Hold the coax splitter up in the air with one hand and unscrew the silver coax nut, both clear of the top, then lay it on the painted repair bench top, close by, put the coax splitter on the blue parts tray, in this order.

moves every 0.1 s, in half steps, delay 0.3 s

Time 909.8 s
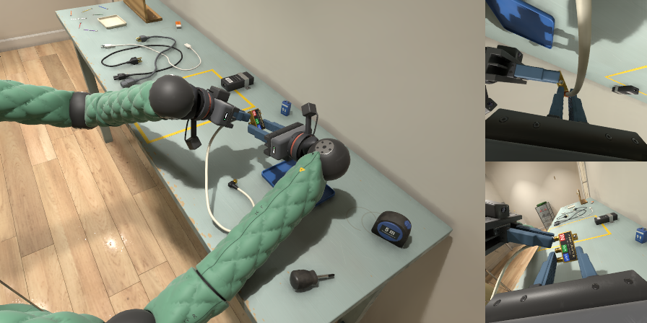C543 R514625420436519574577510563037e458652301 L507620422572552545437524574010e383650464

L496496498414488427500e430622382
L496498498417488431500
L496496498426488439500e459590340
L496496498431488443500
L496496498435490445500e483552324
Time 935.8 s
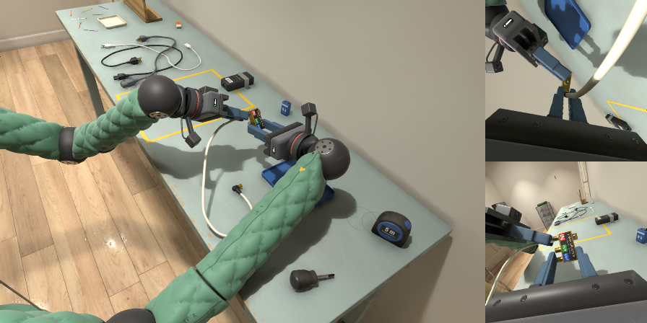C543 R514625420436519574576510564037e458651301 L507620421586541531448568552010e373672449

L497498501463492466500
L498498499479496482500
hold
hold
hold
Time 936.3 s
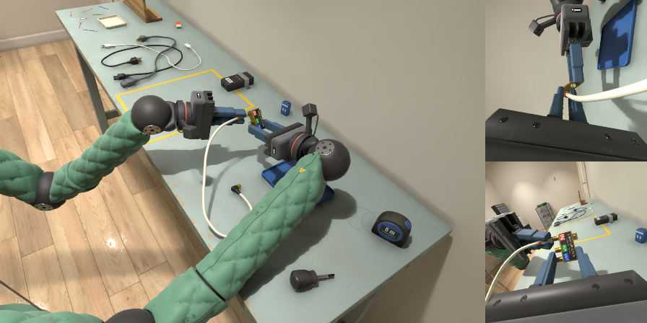C543 R515625420436519575577510563037e457652301 L506620421596514523486599500010e360694421

hold
hold
L500496496
hold
L499498497
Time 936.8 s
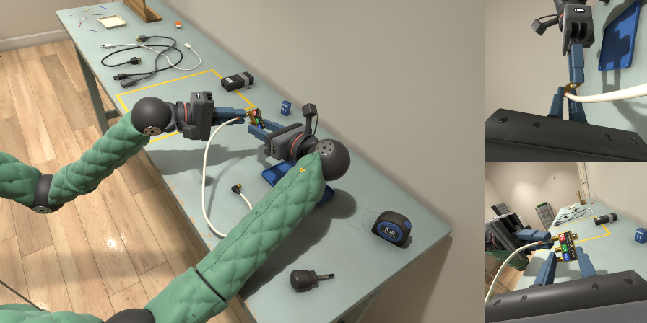C543 R514626421436519575577510563037e457652301 L507619421596513523487599499010e360695419

Le502496510
hold
hold
L498496499
hold
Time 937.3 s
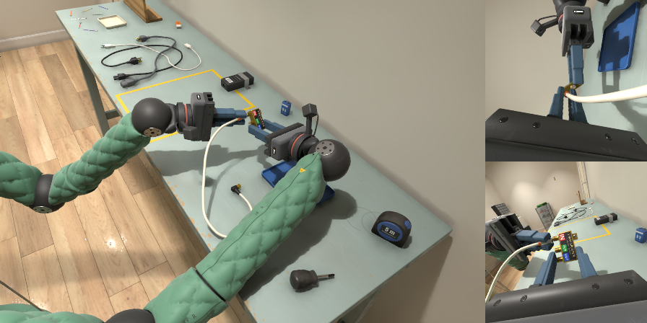C543 R515626420436519575577510563037e457652301 L507620420596513523487599499010e360694419

hold
R499496502 L495496496
R501496503 L490496493
R504498502 L486496492
R506498501496504498500 L483496488504502502500
R511502496491510496500 L483502490509504510500
R519508482482520492500 L484516497519506526500
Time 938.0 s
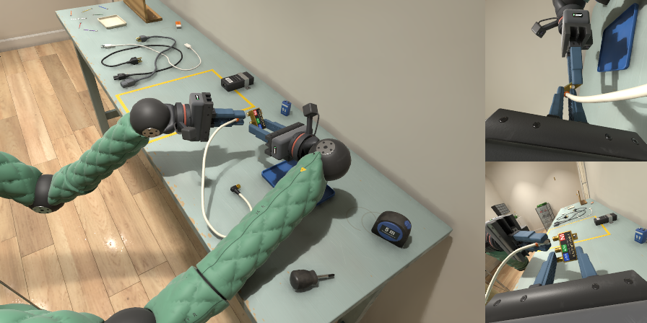C543 R515626421436519575577510563037e458651301 L506619419596513523487599499010e359695419

R526514470473530488500 L485530504533508543500
R533518460464538487500 L485542509545512557500e527442608
R536520457461544485500 L484548512550516566500e535428609
R537520455462544483500 L485550515551516568500e543424591
R537518455462544483500 L485550515551516568500e549424572
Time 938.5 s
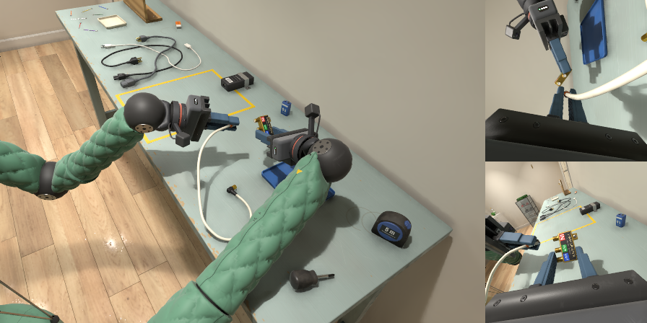C543 R521629416452536580588514546037e460651293 L502625418592532522464591520010e360691429

R538520453459544484500e519472458 L485550515553516569500e553424558
R535522456461542485500e517472470 L485548513548514565500e549432541
R534526458464538487500e516474479 L488546512541512555500e543446527
R531530464472530490500 L493542512530508542500e528464515
R525534472482520492500 L498538510516504524500
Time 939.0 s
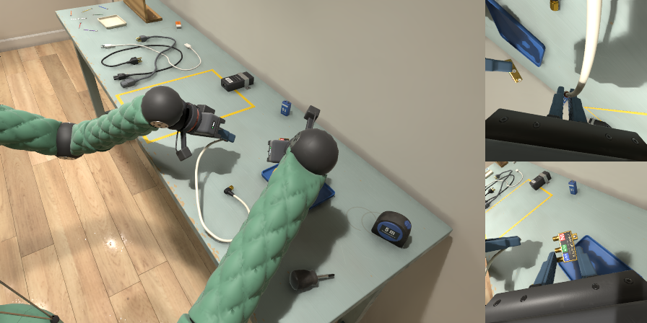C543 R532635404494570571600509500037e464646273 L498640422563568537428532562010e370671453

R515532480491510496500 L501534507505502509500
R507520490 L502530505501502503500
R501506498 L502520505
R498500499 L501510503
L499502502
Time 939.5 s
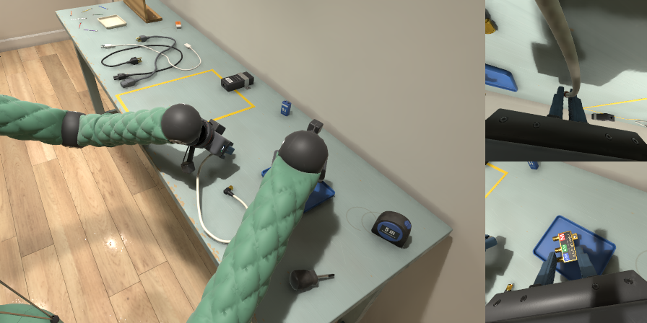C543 R539645396512582556598500479037e466643267 L498652425546574548428500569010e375663458

L498498499
hold
hold
hold
hold
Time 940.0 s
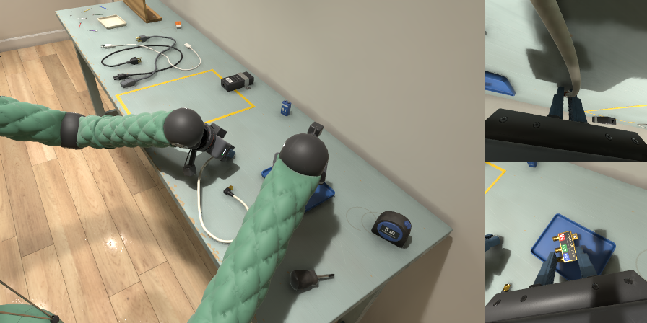C543 R539646396512582556598500479037e466643266 L498654426546575548428500569010e374665458

L497496501
L497496503
hold
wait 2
L498498499500500500520
hold
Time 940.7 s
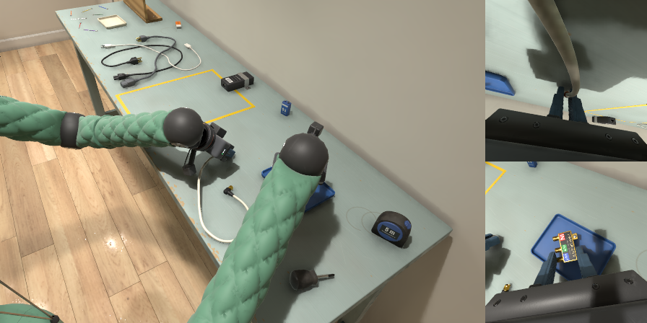C543 R539646396512582556598500479037e466643266 L498654426546575548428500569010e374665458

L497496501
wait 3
L498496499
L498492499
L497478501
R497498501498500499500 L494454499
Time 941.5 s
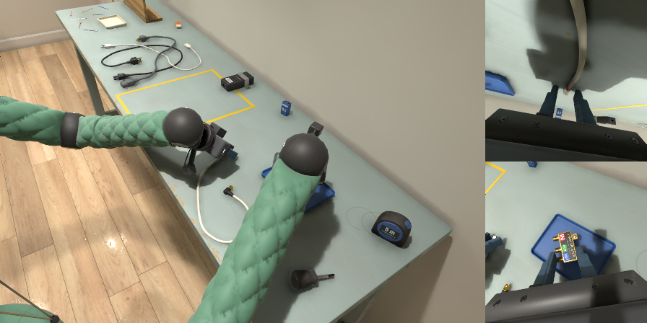C543 R539646396512582556598500479037e466643266 L498654426546575548428500569030e374665458

R498504499496500500500 L480430496e521476507
R498514499493500501500 L456410491e516474514
R498518499491500500500 L443410490e512478512
R496514498493500501500 L450432489
R496510498493500501500 L462450492e507468525
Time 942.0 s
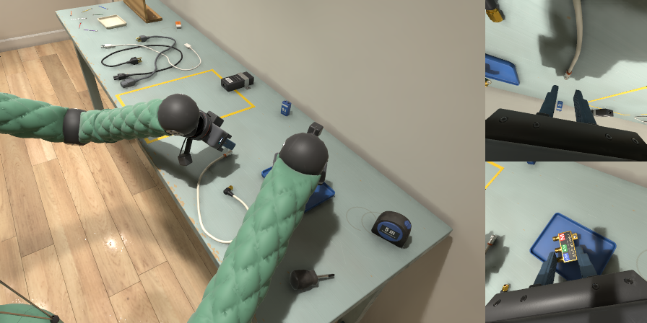C543 R539647396512583554598500479037e466643267 L495643425546575548428500569030e377662459

R498510499493502501500 L466458494e505418572
R497508501495502502500 L467462496e503394589
R497506501497500501500 L474474499e498426558
L486482498e501456529
R499498497 L493492497e501480512
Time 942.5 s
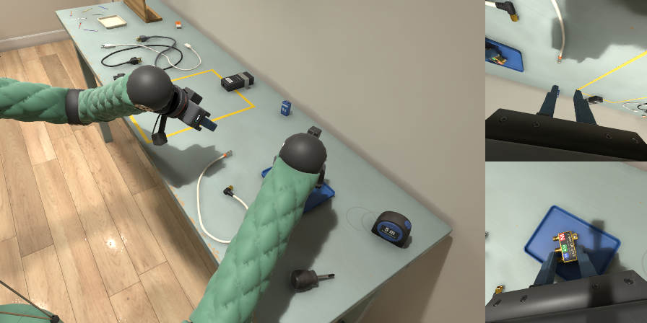C543 R539652396511587548598500478037e467642268 L483627423547574548428500569030e378650469

hold
hold
R498498499498500499500
L497498501
hold
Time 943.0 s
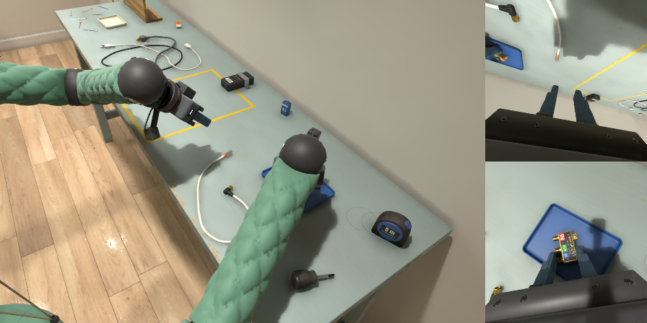C543 R539652396511587548598500479037e467642269 L481624422546574548428500569030e378638478

R498498499500500500519
hold
hold
hold
hold
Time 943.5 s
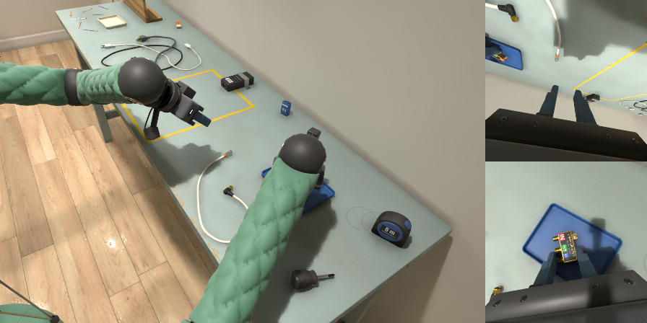C543 R539652396511587547598500478037e467642269 L481624423546575548428500569030e378638478

R498492499 L498496499
R497488497
R493470486
R489448475
R476422465
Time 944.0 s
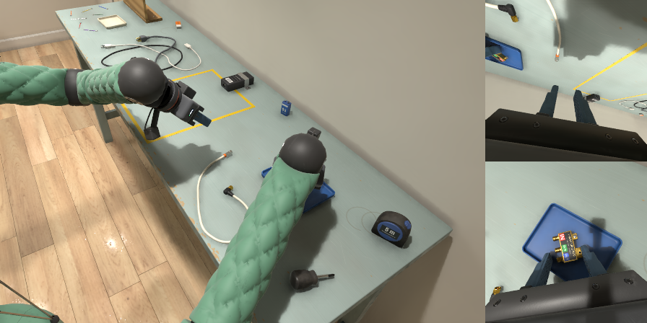C543 R539652395511588547598500478056e467642269 L481624423546575548428500569030e378638478

R461404459e510480478
R456400456e508480477
R453406462e508478482
R465432471
R480462487
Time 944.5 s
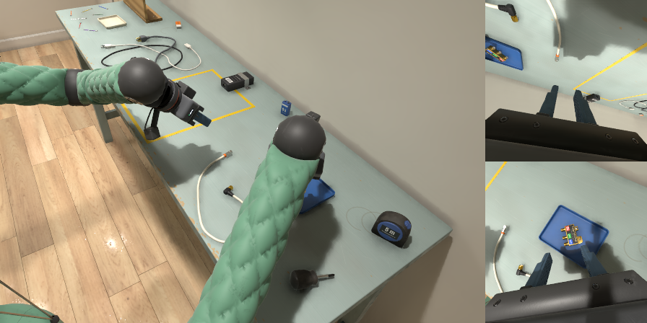C543 R533634387511587547598499478056e469637262 L481624423546575548428500569030e378638478

R491484496
hold
hold
hold
hold
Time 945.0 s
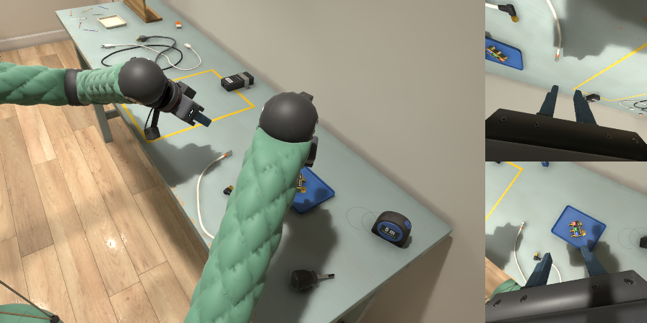C543 R527622382511588547598499478056e470633257 L481624423546575548428500569030e378638478

hold
hold
hold
hold
hold
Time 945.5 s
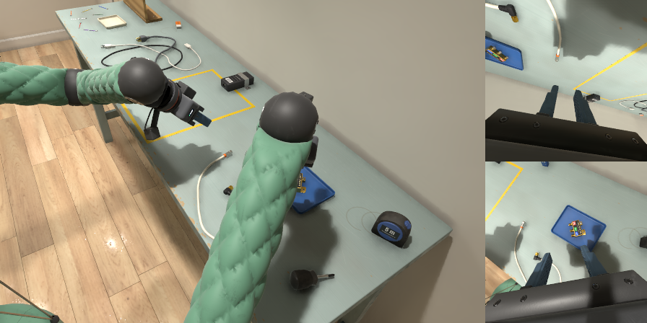C543 R527622382511588547598500478056e470633257 L481624422546575548428500569030e378638478

hold
hold
hold
hold
hold
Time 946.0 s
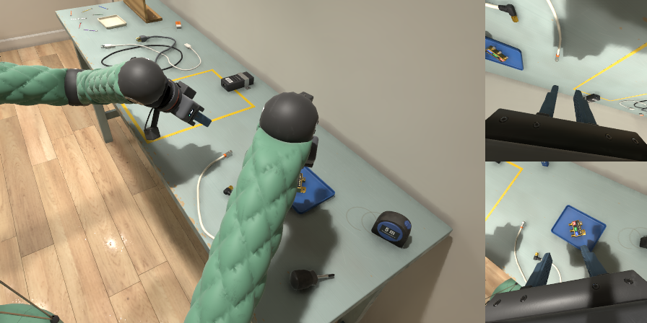C543 R527622382511588547598500478056e470633257 L481624422546575548428500569030e378638478

done
